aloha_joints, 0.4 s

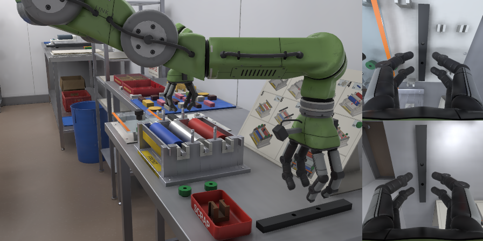R joints 22 28 25 37 145 109 31, 583 -401 56, 0 0 -100, -3 100 0, 38, tips 18 -27 147, 18 27 147, -18 27 147, -18 -27 147. L joints 12 20 39 31 145 109 -48, 597 305 63, 0 0 -100, 100 -1 0, 37, tips 19 27 147, 18 -27 146, -18 -26 146, -18 26 146. Torso joints 844. Base. Camera 98 -925 381, 36 89 -27, 93 -38 0
[0.209, 0.345, 0.677, 0.548, 2.534, 1.902, -0.832, 0.30, 0.019, 0.027, 0.147, 0.018, -0.027, 0.146, -0.018, -0.026, 0.146, -0.018, 0.026, 0.146, 0.387, 0.492, 0.431, 0.643, 2.529, 1.905, 0.543, 0.30, 0.018, -0.027, 0.147, 0.018, 0.027, 0.147, -0.018, 0.027, 0.147, -0.018, -0.027, 0.147, 0.844, 0.000, 0.000, 0.000]

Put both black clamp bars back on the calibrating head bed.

[0.208, 0.401, 0.572, 0.521, 2.572, 1.806, -0.785, 0.30, 0.019, 0.027, 0.147, 0.018, -0.027, 0.146, -0.018, -0.027, 0.146, -0.018, 0.027, 0.146, 0.387, 0.539, 0.342, 0.610, 2.578, 1.803, 0.601, 0.30, 0.018, -0.028, 0.147, 0.018, 0.026, 0.147, -0.018, 0.026, 0.147, -0.018, -0.027, 0.147, 0.844, 0.000, 0.000, 0.000]
